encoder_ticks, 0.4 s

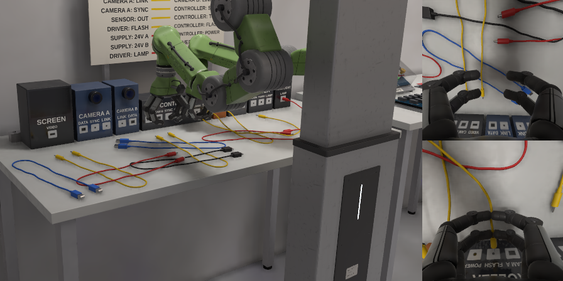R joints -21 9 62 27 43 -123 -24, 554 -18 35, 0 0 -100, 5 100 0, 0, tips 19 -8 131, 18 4 131, -18 8 130, -18 -8 130. L joints 0 -35 84 67 114 155 24, 427 195 84, 0 0 -100, 0 100 0, 40, tips 18 28 130, 18 -27 130, -18 -27 130, -18 27 130. Torso joints 724. Base. Camera -963 1061 551, 76 -57 -30, -59 -80 2
1812,2154,2759,2357,2533,650,1775,0,19,-8,131,18,4,131,-18,8,130,-18,-8,130,2044,1651,2999,2807,3346,3811,2323,40,18,28,130,18,-27,130,-18,-27,130,-18,27,130,724,0,0,2048

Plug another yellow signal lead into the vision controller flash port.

1812,2153,2754,2364,2523,659,1769,0,19,-2,127,18,-5,126,-18,1,126,-18,-1,126,2044,1651,2999,2807,3346,3811,2323,40,18,28,130,18,-28,130,-18,-28,130,-18,28,130,724,0,0,2048
